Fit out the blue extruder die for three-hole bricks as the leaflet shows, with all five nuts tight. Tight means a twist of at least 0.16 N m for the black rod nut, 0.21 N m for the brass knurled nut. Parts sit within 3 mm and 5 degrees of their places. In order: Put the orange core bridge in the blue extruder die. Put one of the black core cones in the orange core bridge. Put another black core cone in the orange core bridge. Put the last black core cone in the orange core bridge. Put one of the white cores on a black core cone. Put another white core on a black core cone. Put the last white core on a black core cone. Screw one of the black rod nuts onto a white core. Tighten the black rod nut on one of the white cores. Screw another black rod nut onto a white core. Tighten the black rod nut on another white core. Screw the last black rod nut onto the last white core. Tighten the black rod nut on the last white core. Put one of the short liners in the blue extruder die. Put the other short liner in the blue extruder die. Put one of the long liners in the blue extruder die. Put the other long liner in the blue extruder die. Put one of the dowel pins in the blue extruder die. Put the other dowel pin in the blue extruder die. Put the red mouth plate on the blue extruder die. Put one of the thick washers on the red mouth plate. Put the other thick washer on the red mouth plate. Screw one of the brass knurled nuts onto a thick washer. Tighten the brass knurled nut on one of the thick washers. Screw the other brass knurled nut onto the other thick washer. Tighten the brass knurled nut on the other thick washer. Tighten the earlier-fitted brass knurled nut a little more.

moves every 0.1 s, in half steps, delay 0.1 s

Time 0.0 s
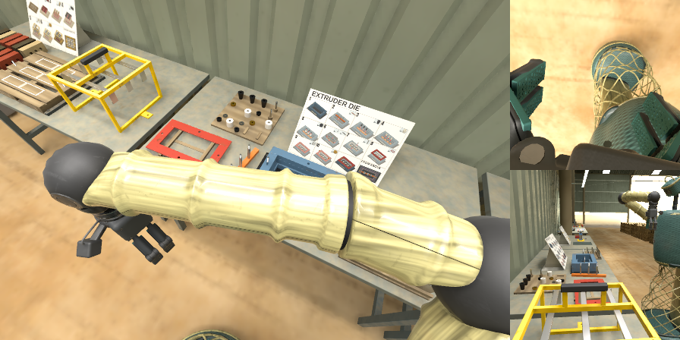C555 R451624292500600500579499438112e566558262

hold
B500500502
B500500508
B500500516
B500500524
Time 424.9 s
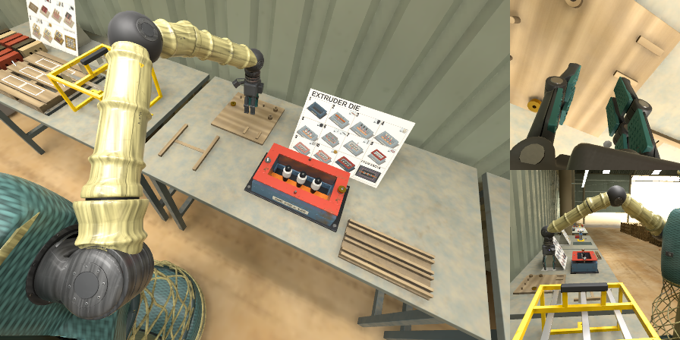C555 R504687476500600500486500401046e436575393

R434524588502442500500
R436524582502446500500
R443520574502450500500
R450516563502458500503e506552520
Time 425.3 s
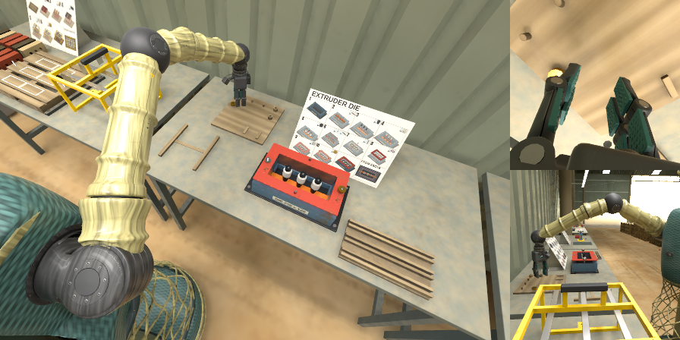C555 R490692494501600500528500404046e438587398

R466512546502470500500e503540513
R476508528502480500500e502528511
R489504514502490500500
hold
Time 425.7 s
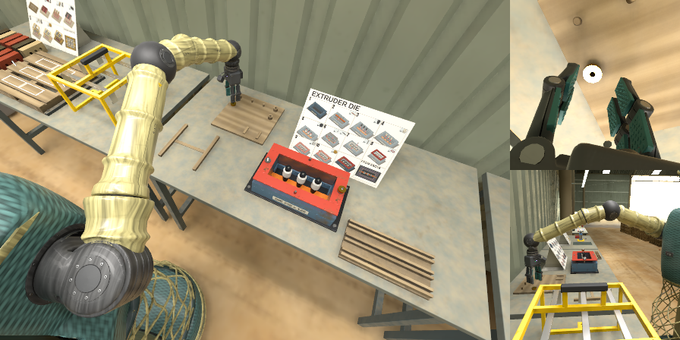C555 R484694503501600500547500412049e438594400

hold
hold
hold
hold
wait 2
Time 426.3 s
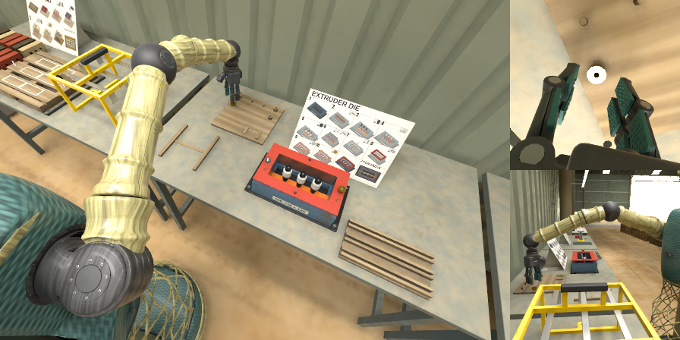C555 R483694503500600501548500412049e438593400

R502500498
hold
hold
hold
R500508500
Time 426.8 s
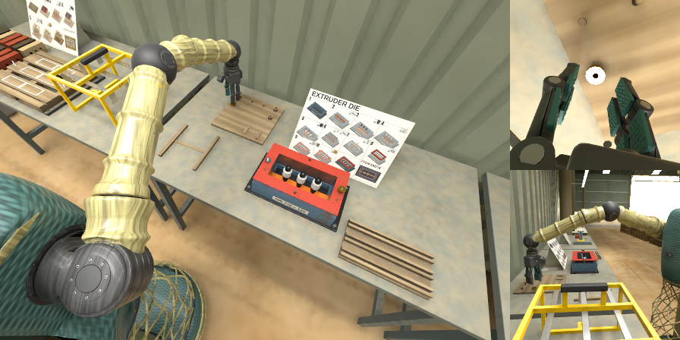C555 R484694503500600501547500412049e438593400

R502520500
R502534500
R500542500
R500540500
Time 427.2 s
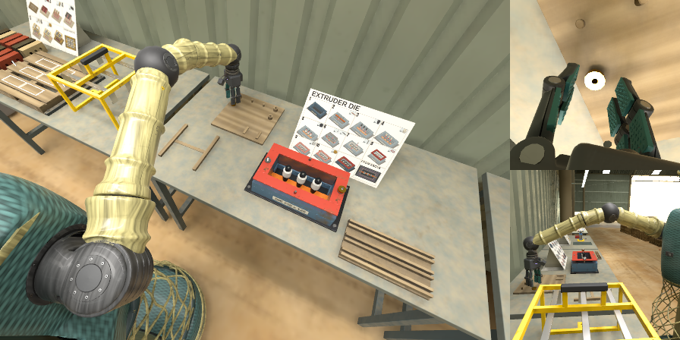C555 R484701503500600501547500412049e439597401

R500528500
R500518500
R498510500
hold
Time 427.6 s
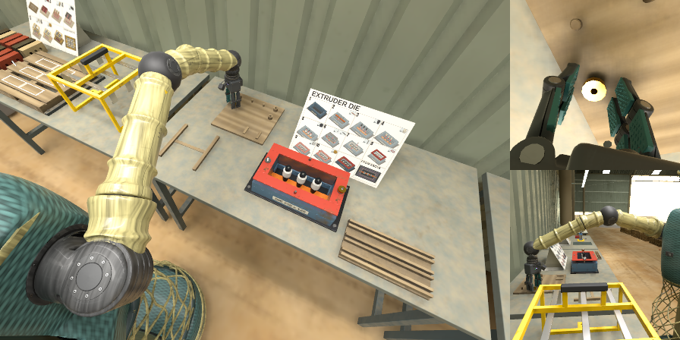C555 R484706503501600501547500412049e440600401

hold
R500498500500500502460
R500500500500500502460
R500500500500500500460
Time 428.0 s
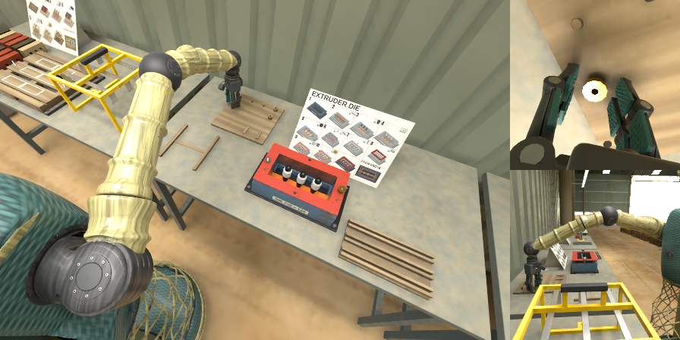C555 R484706503500600500547501412035e441600401

R500500500500500500465
hold
hold
R500498498
